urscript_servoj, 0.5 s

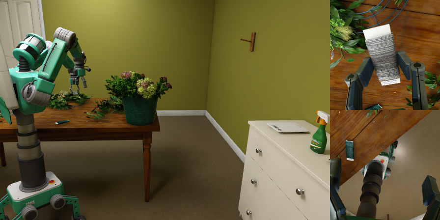R joints 153 0 47 100 -22 -61 55, 400 -16 1073, 0 0 -100, 0 -100 0, 116. L joints 131 0 -27 87 26 -50 37, 551 453 915, -1 0 -100, 95 -30 -1, 39. Torso joints 262. Base. Camera -395 -1751 1474, 66 69 -30, 73 -69 3
servoj([2.6624, -0.0082, 0.8194, 1.7537, -0.3897, -1.0732, 0.9540]) # right
rq_move(0) # right
servoj([2.2791, -0.0036, -0.4657, 1.5140, 0.4573, -0.8764, 0.6478]) # left
rq_move(169) # left
set_torso([0.262])
set_base([0.000, 0.000, 0.0000])

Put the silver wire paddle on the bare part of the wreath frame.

servoj([2.6635, -0.0071, 0.8195, 1.7557, -0.3896, -1.0728, 0.9542]) # right
servoj([2.1034, 0.0435, -0.5098, 1.3837, 0.5596, -0.8502, 0.8896]) # left
rq_move(190) # left
set_base([0.000, 0.000, 0.0001])
